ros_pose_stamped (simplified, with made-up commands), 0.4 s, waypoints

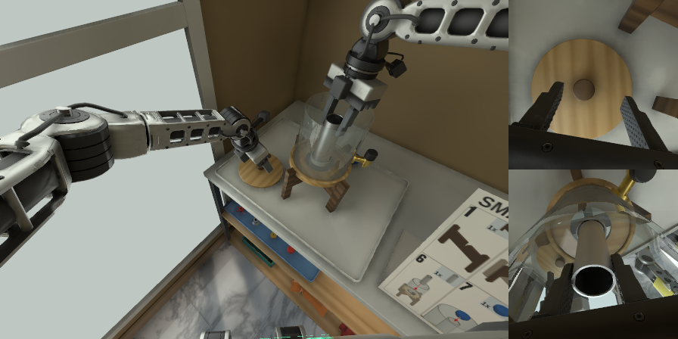R 493 -211 1015, -6 13 -99, -92 -40 0, 43. L 545 -48 833, 22 -34 -91, -84 -54 0, 70. Base. Head -3 52. Camera 116 -4 1332, 62 -3 -78, -5 -100 0
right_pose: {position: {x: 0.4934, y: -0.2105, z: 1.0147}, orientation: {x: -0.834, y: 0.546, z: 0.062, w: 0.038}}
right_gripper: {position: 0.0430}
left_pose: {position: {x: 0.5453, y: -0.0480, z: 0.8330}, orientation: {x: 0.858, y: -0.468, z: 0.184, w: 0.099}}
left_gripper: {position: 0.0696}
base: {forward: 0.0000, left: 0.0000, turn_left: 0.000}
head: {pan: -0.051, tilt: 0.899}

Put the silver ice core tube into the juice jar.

right_pose: {position: {x: 0.4934, y: -0.2105, z: 1.0108}, orientation: {x: -0.835, y: 0.546, z: 0.060, w: 0.037}}
right_gripper: {position: 0.0329}
left_pose: {position: {x: 0.5452, y: -0.0479, z: 0.8330}, orientation: {x: 0.858, y: -0.468, z: 0.184, w: 0.099}}
head: {pan: -0.050, tilt: 0.896}
